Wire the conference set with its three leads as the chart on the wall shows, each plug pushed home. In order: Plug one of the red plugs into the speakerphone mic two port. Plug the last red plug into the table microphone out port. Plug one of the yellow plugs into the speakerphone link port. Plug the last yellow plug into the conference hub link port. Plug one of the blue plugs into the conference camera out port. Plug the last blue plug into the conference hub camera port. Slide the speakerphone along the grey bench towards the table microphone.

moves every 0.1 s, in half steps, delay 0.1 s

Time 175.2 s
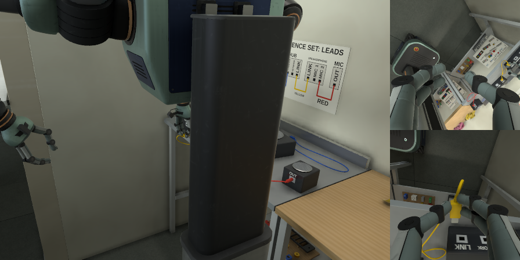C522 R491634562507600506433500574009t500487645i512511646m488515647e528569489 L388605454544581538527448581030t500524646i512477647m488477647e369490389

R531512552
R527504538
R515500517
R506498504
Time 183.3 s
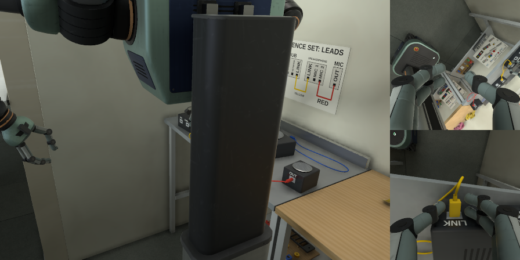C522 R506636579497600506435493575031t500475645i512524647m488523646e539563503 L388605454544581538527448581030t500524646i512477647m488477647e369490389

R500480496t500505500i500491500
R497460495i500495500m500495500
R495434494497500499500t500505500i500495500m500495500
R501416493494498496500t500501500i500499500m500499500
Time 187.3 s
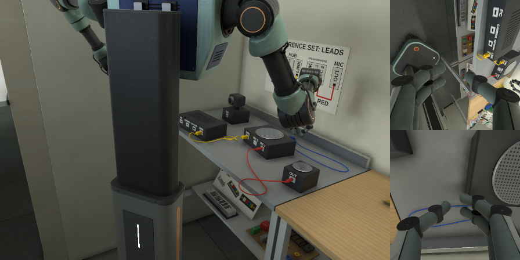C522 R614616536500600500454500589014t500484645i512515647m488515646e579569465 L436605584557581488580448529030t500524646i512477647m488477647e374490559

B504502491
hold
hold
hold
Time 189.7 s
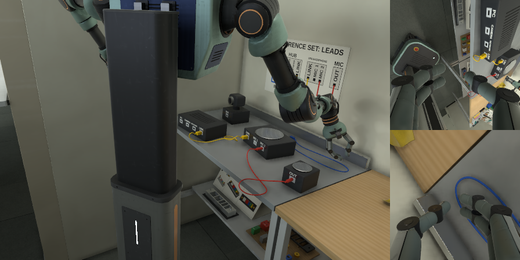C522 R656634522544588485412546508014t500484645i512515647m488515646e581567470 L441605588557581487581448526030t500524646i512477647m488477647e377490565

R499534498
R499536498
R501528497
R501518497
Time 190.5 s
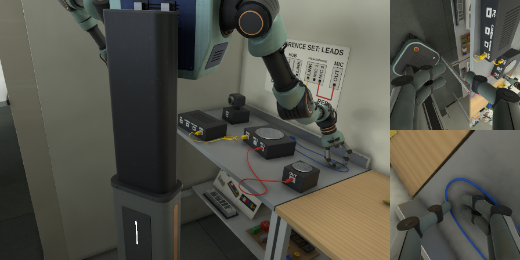C522 R656644522544588485412546509013t500484645i512515647m488514646e580566474 L441605588557581487581448526030t500524646i512477647m488477647e377490565

hold
R499500483m500502501
R496500469
R495500452
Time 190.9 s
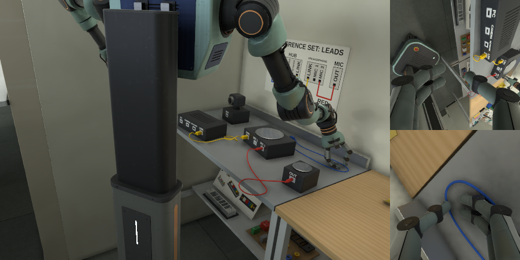C522 R656644520545588485412546509013t500484645i512515647m488513646e580567473 L441605588557581487581448526030t500524646i512477647m488477647e377490565

R495500443m500503501
R493500439m500503501
R493500439m500504501
R494500441
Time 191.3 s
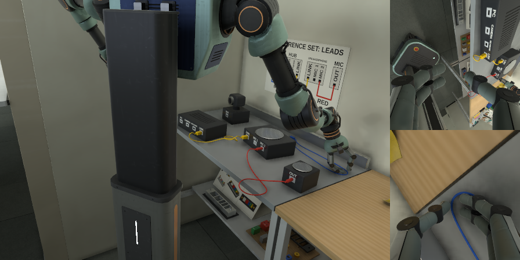C522 R655644509545588485412546509013t500484645i512515647m488514646e580569461 L440605587557581487581448526030t500524646i512477647m488477647e377490565

R494500441
R494500441
R493500439m500503502
R493500439
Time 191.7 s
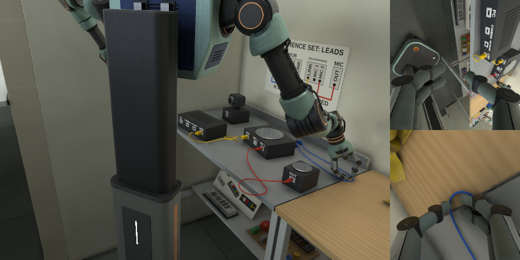C522 R654644497545588485412546509013t500484645i512515647m488515646e580568448 L440605588557581487581448526030t500524646i512477647m488477647e377490565

R493500439m500503502
R494500441m500504501
R494500441
R494502441
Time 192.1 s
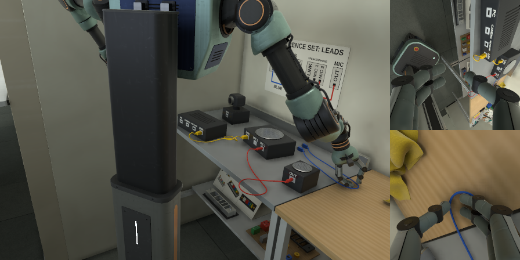C522 R652643484545588485412546509013t500484645i512515647m488515647e582565435 L440605587557581487581448526030t500524646i512477647m488477647e377490565

R492500442
R493500439
R494500441
R494500441
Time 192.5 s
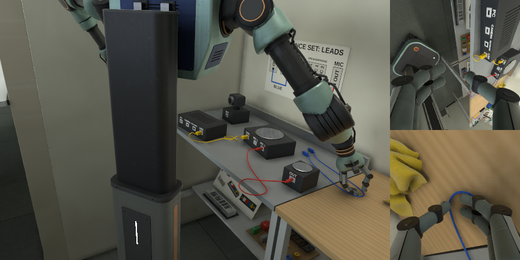C522 R651643472545588485412546509014t500484645i512515647m488515647e584559423 L440605587557581487581448526030t500524646i512477647m488477647e377490565

R494500441
R494500441
R494500441
R493498443
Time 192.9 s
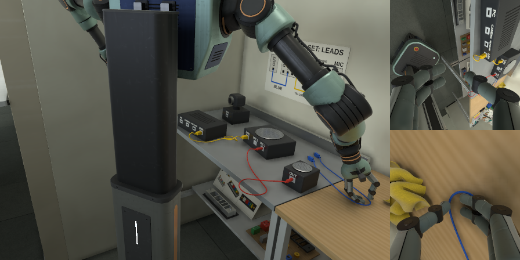C522 R649643460545588485412546509014t500484645i512515647m488515646e586550414 L440605587557581487581448526030t500524646i512477647m488477647e377490566

R494492450
R498468472
R501448497m500499500
R502452508
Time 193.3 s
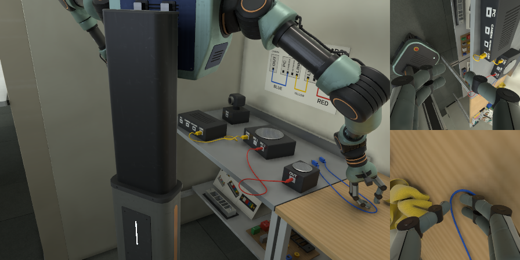C522 R649639452545588485412546509015t500484645i512515647m488518647e591539408 L441604587557581487581448526030t500524646i512477647m488477647e377490566

R499466507m500498499
R499482503m500498499
hold
R498498496
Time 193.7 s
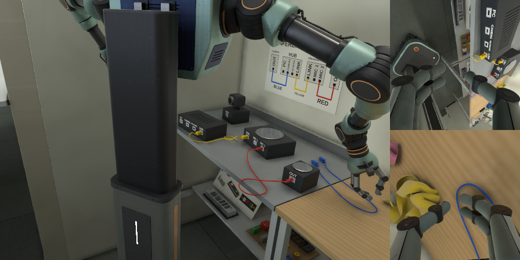C522 R649633454544588485412546509014t500484645i512515647m488515647e598528409 L441605588556581487581448526030t500524646i512477647m488477647e377489566

hold
R498498501499500503500t500495500i500504500m500504500
R501494517499500512500t500492500i500507500m500507500
R500488538500500524500
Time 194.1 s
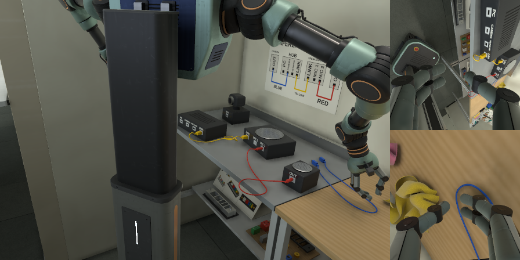C522 R649633454543589484411544508018t500482646i512517647m488517646e598528409 L441604587557581487581448526030t500524646i512477647m488477647e377490566

R494480567505496539500
R485476591511488548500t500499500
R474482609518478542500
R467496613521472530500
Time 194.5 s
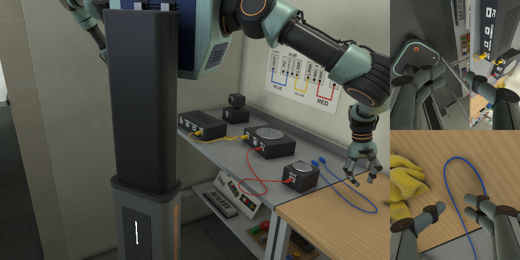C522 R646630470516598491401516504028t500477646i512522647m488522647e600532415 L441604588556581487581448526030t500524646i512477647m488477647e377489566

R465514605516472510500
R463528599509476496500
R460532603505478487500
R460524607503480483500
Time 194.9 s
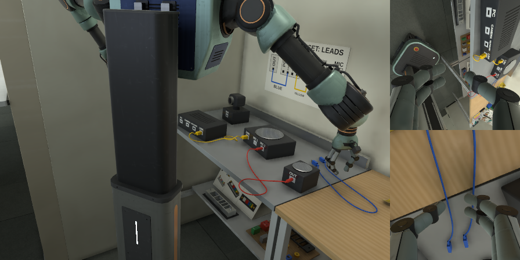C522 R639634494510599503401510486028t500477646i512522647m488522647e593551425 L441604587556581487581448526030t500524646i512477647m488477647e377490565

R458512613502482481500
R458500608502484481500
R465492590502488486500
R478490557502492490500
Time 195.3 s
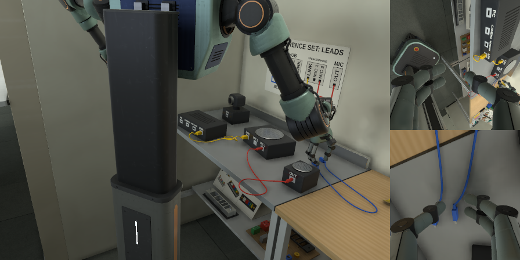C522 R630636518522597507406523474028t500477646i512522647m488522647e579568443 L441605588556581487581448526030t500524646i512477647m488477647e377490565

R490494525
hold
hold
hold
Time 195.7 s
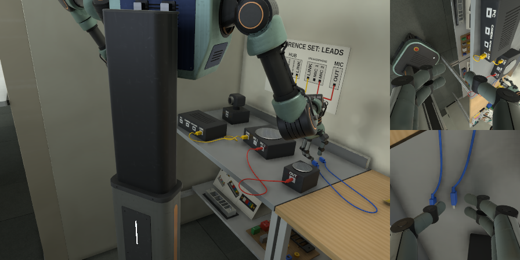C522 R628635523525597508408526472028t500477646i512522647m488522647e575572449 L440605588557581487581448526030t500524646i512477647m488477647e377490565

hold
hold
R498512496502500490500t500505500i500495500m500495500
R496524495506498480500
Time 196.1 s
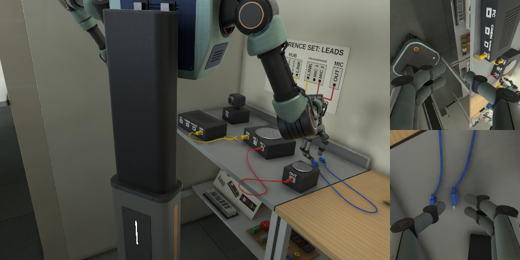C522 R628635523525596508408527472028t500477646i512522647m488522647e575572449 L441605588557581487581448526030t500524646i512477647m488477647e377490565

R493530494506498480500t500505500i500495500m500495500
R496526495506498484500t500501500i500499500m500499500
R496520497t500507497i500495498m500495498
R499514498t500502500i500498500m500498500
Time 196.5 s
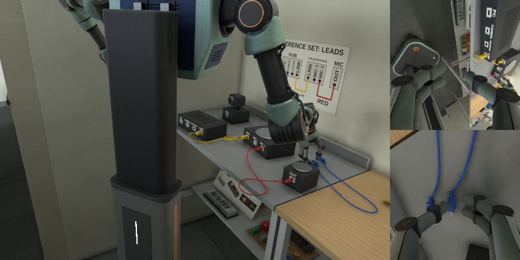C522 R627641522538592512413539472018t500482645i512517647m488517646e568575447 L440605587557581487581448526030t500524646i512477647m488477647e377490565

R502510499t500506498i500495499m500495499
R501506497t500511496i500491497m500491497
R498504496t500516493i500488495m500488495
Rt500496502i500503501m500503501
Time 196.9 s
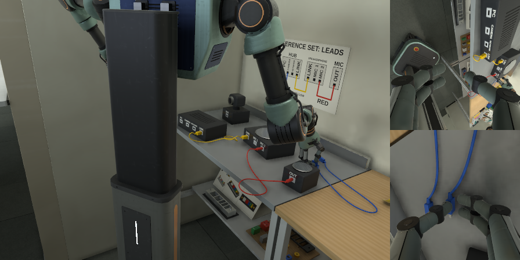C522 R628643523538592512413540472004t500489643i512510644m488510644e567575447 L440605588557581487581448526030t500524646i512477647m488477647e377490565

Rt500491504m500507503
Rt500486506
Rt500490504
hold
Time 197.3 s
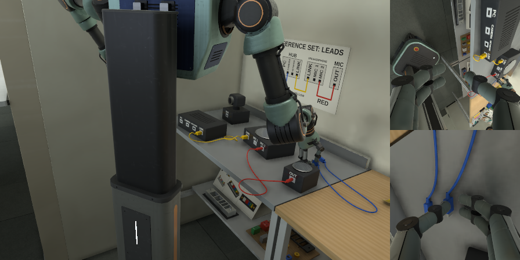C522 R627643523538592512413540472014t500483646i512514646m488514646e567575447 L440605587557581487581448526030t500524646i512477647m488477647e377490566

hold
R501502497t500499501
Rt500502500
R498500496t500504499
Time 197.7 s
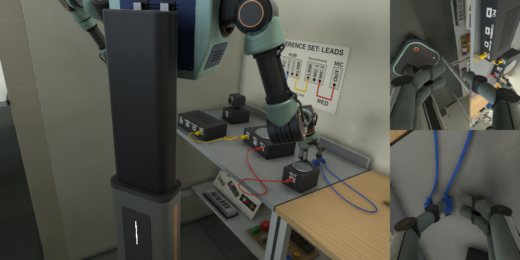C522 R628643523538592512413540472020t500478648i512514646m488514646e567575447 L440605588557581487581448526030t500524646i512477647m488477647e377490566

Rt500505499
Rt500505499
Rt500505499
Rt500504499
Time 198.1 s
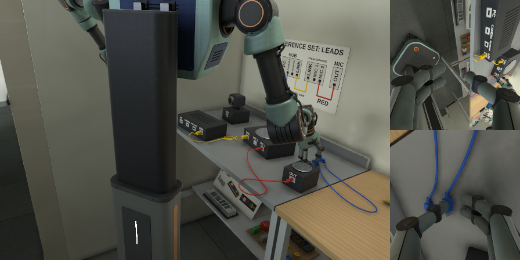C522 R627642523538592512413540472016t500482647i512514646m488514646e567575447 L440605588557581487581448526030t500524646i512477647m488477647e377490565

Rt500503499
hold
R501502497
R501502497500500500500
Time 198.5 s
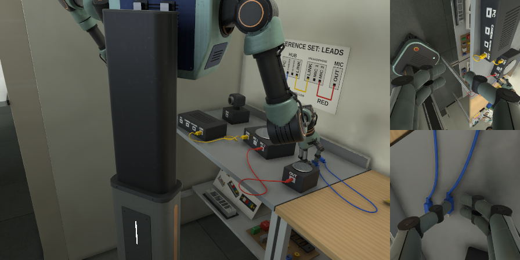C522 R627642523538592512413540472012t500485645i512514646m488514646e567575447 L440605588557581487581448526030t500524646i512477647m488477647e377490565

R506502499t500499500
R509502500
R512504501499500503500
R514504502499500507500t500498500
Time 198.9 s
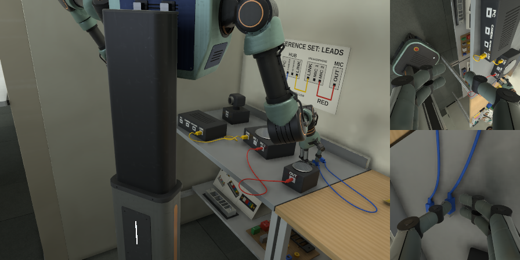C522 R628642523538592512413540472012t500486645i512514646m488514646e567575447 L440605588557581487581448526030t500524646i512477647m488477647e377490565

R514504502497500512500
R513506500494500516500t500499501
R513506500494500520500
R512504501494500525500
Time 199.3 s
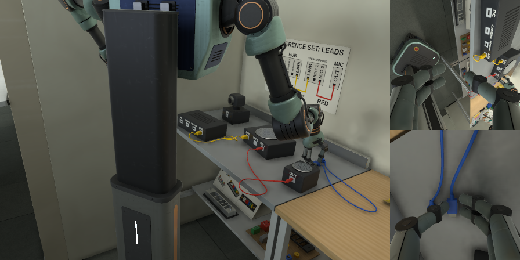C522 R631644524530595509410531471015t500483646i512514646m488514646e572573451 L441605588557581487581448526030t500524646i512477647m488477647e377490565

R512502501491500528500
R512504501489500529500
R512506501489500532500
R510508502489500534500
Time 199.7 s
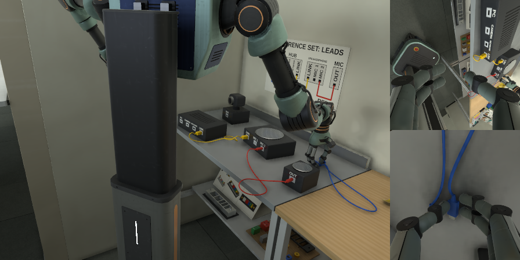C522 R634644524510599503405511469014t500483646i512514646m488514646e579570460 L440605587557581487581448526030t500524646i512477647m488477647e377490565

R504508500495500522500t500501500
R502502499499500507500
hold
hold
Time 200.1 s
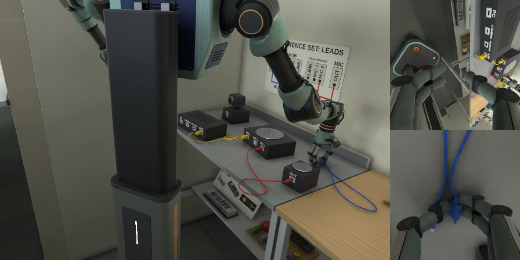C522 R635645525497600500405497469013t500485645i512515646m488514646e584565468 L441605588556581487581448526030t500524646i512477647m488477647e377490565

hold
hold
R498504496t500505500i500496500m500496500
R498506496
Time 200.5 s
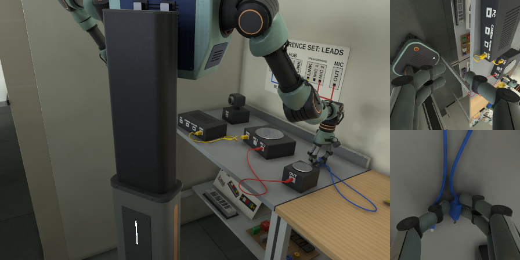C522 R634645525497600500405497469013t500484645i512515646m488514646e584565469 L440605588557581487581448526030t500524646i512477647m488477647e377490565

Rt500505500m500496500
Rt500499500i500501500m500495500
Rt500505498i500497499m500497499
Rt500514493i500490496m500491496
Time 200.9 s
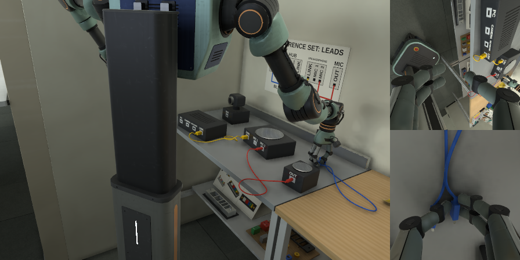C522 R635645525498600500405498469009t500486646i512513646m488511647e584565469 L440605588557581487581448526030t500524646i512477647m488477647e377490565

Rt500523488i500484493m500486493
Rt500524488i500483492m500484492
Rt500522488
hold
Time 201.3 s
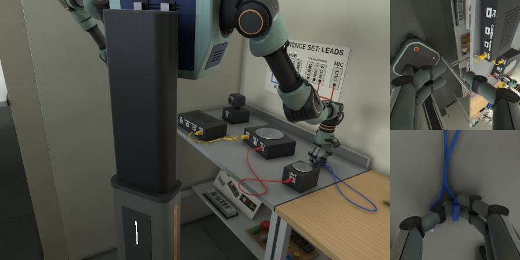C522 R635645525498600500405498469004t500489644i512510646m488510646e584565469 L440605588557581487581448526030t500524646i512477647m488477647e377490565

Rt500521489i500484493
R497496495t500514493i500490495m500491495
R497488495t500499499i500503499m500503499
R501474497t500488501i500511501m500512501
R499464498t500486501i500513501m500513501
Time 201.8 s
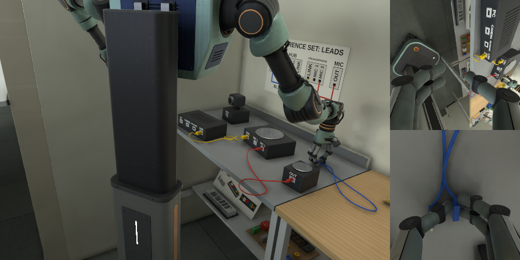C522 R634644525497600499405497469007t500488644i512512645m488512645e584565468 L441605588557581487581448526030t500524646i512477647m488477647e377490565

R499460498t500488501m500511501
R499462498t500495501i500505501m500505501
R499462498m500501500
R501466497
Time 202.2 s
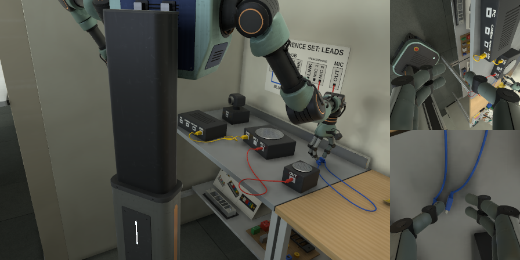C522 R634636525498600499405497469031t500475645i512524647m488524647e585565465 L441605588557581487581448526030t500524646i512477647m488477647e377490565

R501478497t500501500i500499500
R499492498
hold
R499498498
R499498498499502498500t500505500i500495500m500496500
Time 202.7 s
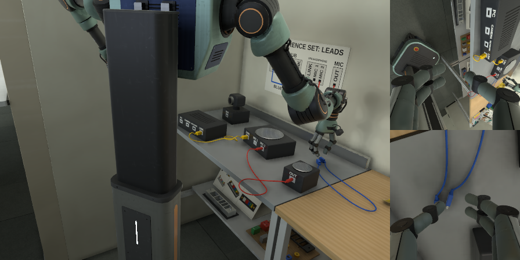C522 R634632525497600499405497469030t500476646i512523647m488523646e586565463 L441605588557581487581448526030t500524646i512477647m488477647e377490565

R496506500501510488500m500495500
R492514502502518477500t500505500i500495500
R487522501506524466500t500505500i500495500m500495500
R484526503506530457500t500503499i500498499m500498500
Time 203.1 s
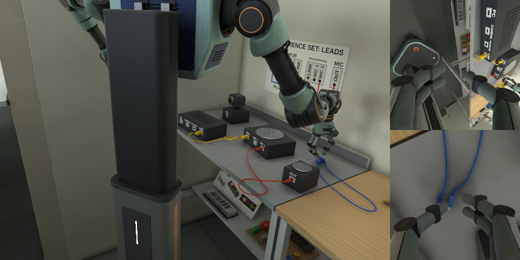C522 R634634525509600500403509478020t500481646i512518647m488519646e583567461 L441605588556581487581448526030t500524646i512477647m488477647e377490565

R484530503506534457500t500510496i500492497m500493498
R487530506506530462500t500503499i500498499m500498499
R493526503503518474500t500508497i500494498m500494498
R497518499501506488500t500496502i500503501m500502501
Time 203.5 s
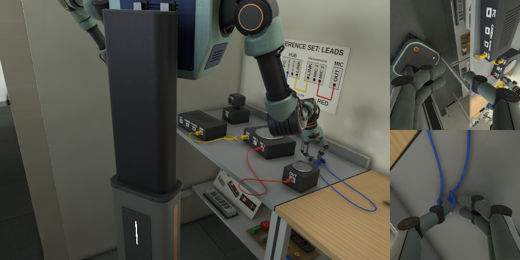C522 R631641527537593499407537501009t500488644i512513645m488514645e570574459 L440605588557581487581448526030t500524646i512477647m488477647e377490565

R501512497i500502501m500501501
R500508496i500503502
R500504496m500501501
Rt500498501
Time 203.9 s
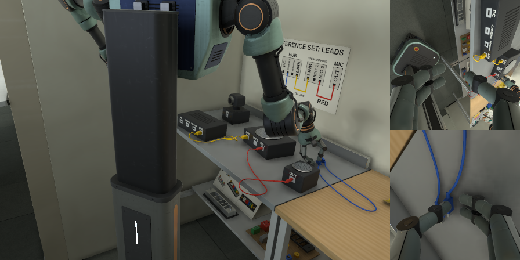C522 R631643527540591499409540502013t500485645i512515646m488514646e567575460 L440605588557581487581448526030t500524646i512477647m488477647e377490565

R501504497
hold
Rt500499501
hold
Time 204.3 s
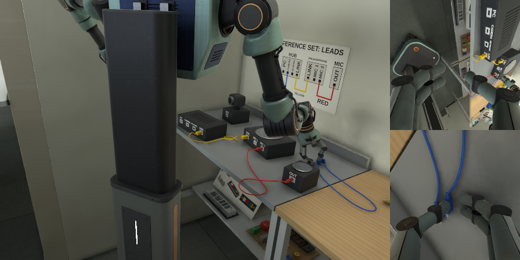C522 R631643527541591499409541502015t500484645i512515647m488515647e567575460 L440605588557581487581448526030t500524646i512477647m488477647e377490565

hold
R505504497500500500500
R512504497
R514504496500500504500
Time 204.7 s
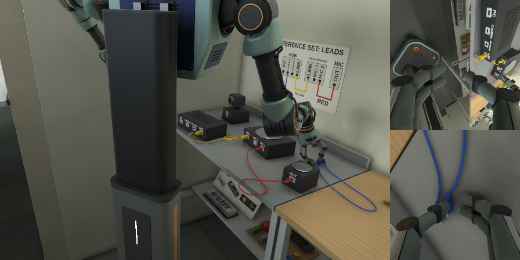C522 R632643527541591499409541502015t500483646i512515647m488515647e567575460 L440605588557581487581448526030t500524646i512477647m488477647e377490565

R515504495500500509500
R515506495500500513500
R514508496500500518500
R514508496501500522500t500502500
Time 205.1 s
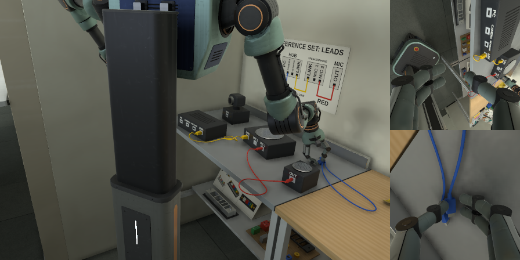C522 R635643526536593499407536502017t500481647i512515647m488515647e571574461 L440605588557581487581448526030t500524646i512477647m488477647e377490565

R514504498501500526500t500503499
R514502496500500529500
R512504497501500530500
R514506496501500535500
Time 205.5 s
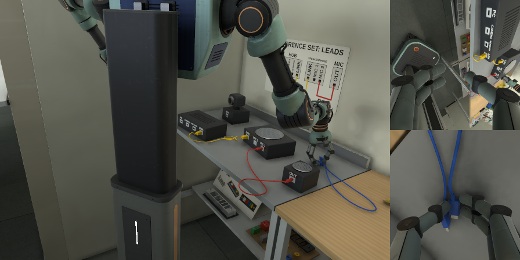C522 R637644526517598499402517502013t500485645i512515647m488515647e578570465 L440605588557581487581448526030t500524646i512477647m488477647e377490565

R512508497502500537500t500499500
R505508497501500526500
Rt500497501
R498508496
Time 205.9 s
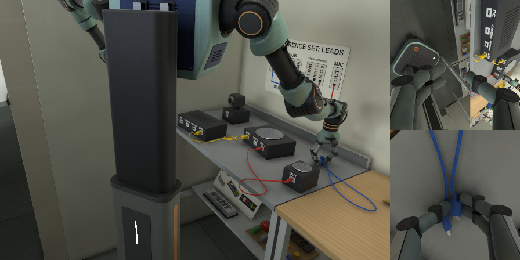C522 R639645526497600500400497503014t500485644i512516647m488517647e586563472 L440605588557581487581448526030t500524646i512477647m488477647e377490565

Rt500498502m500498499
Rt500500501i500496498m500495498
Rt500510496i500489496m500488496
Rt500519491i500482493m500482493
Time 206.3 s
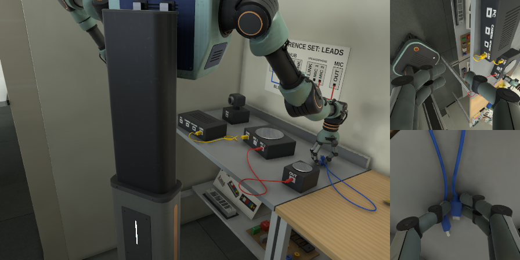C522 R638645526498600500400498502014t500485645i512515646m488516647e586562473 L440605587557581487581448526030t500524646i512477647m488477647e377490565

Rt500522489i500481492m500480492
Rt500519490i500484493m500482492
Rt500515493i500488495m500485494
Rt500510496i500492497m500488496
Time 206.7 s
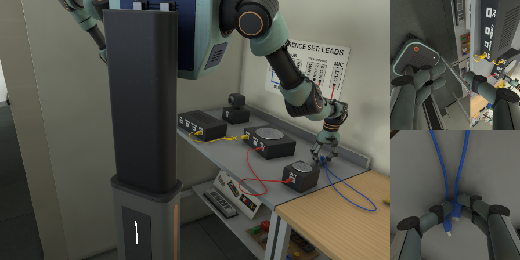C522 R639645526497600500400497502009t500487643i512511645m488515646e586562473 L440605587557581487581448526030t500524646i512477647m488477647e377490565

Rt500506498i500495498m500491497
Rt500502500i500498500m500495499
hold
hold
